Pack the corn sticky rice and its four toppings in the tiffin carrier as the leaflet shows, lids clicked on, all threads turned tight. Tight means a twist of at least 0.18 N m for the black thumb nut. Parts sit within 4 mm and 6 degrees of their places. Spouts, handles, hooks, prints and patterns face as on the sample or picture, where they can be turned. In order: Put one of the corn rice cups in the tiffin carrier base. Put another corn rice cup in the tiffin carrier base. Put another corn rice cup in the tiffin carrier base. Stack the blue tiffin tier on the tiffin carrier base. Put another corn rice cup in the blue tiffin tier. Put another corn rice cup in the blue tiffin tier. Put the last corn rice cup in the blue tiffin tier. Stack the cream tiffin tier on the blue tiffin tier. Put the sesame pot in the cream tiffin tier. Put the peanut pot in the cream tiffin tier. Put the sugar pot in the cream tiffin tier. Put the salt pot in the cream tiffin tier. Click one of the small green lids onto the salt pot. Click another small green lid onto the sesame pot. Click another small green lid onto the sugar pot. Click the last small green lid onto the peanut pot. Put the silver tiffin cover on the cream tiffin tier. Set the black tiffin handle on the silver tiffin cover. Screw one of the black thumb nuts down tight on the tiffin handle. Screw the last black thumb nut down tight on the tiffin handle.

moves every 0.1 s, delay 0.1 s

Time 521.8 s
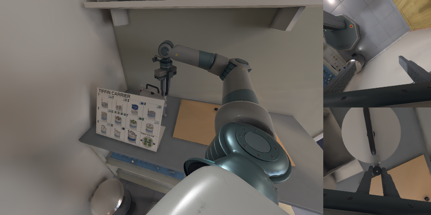C542 R505602396500600500584500555025e584552371 L374570158500600500429500430128e425521092 E455541

R500500500500572500500
R500500500500572500500e501496499
R500500500500572500500
R500500500500571500500
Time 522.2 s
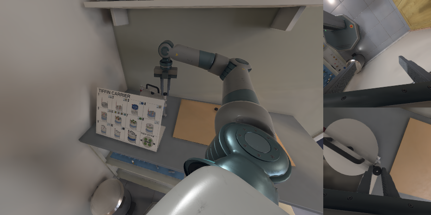C542 R505602396500600500597500476025e584552371 L374570158500600500429500430128e425520092 E455541

R500500500500571500500
R500500500500571500500
R500500500500568500500
R500500500500549500500
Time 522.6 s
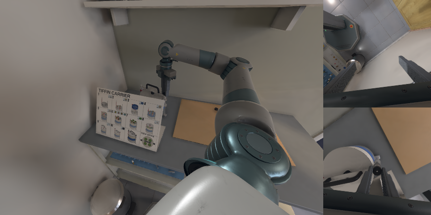C542 R505602396500600500549500413025e584551371 L374570158500600500429500430128e425520092 E455541

R500500500500527500500
hold
hold
hold
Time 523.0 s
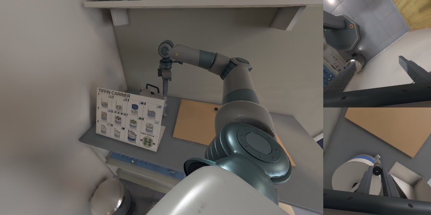C542 R505602396500600500508500400025e584551371 L374570158500600500429500430128e425520092 E455541

hold
R501500500500500500511
hold
hold
